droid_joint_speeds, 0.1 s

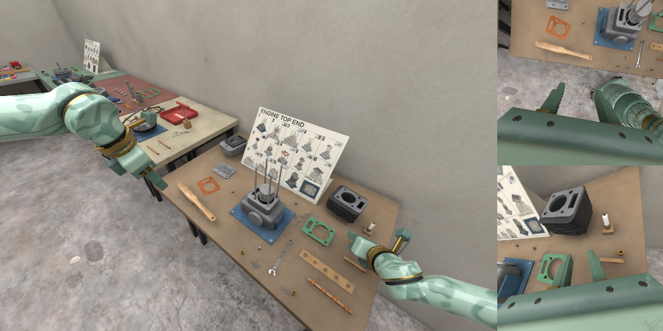R joints 27 67 -68 116 2 -62 -48, 449 -351 69, 78 -10 -62, -33 -91 -26, 29. L joints 120 56 -115 112 -104 77 -13, 485 239 302, 19 -18 -96, -70 -72 0, 55. Torso joints 338. Base. Head 0 41. Camera 150 0 642, 75 0 -66, 0 -100 0

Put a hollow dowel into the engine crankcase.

[0.07, -0.28, 0.27, -0.23, 1.22, -1.13, 0.23, 0.74, 0.00, 0.00, 0.00, 0.00, 0.00, 0.00, 0.00, 0.50, 0.000, 0.000, 0.000, 0.00, 0.00, 0.00]
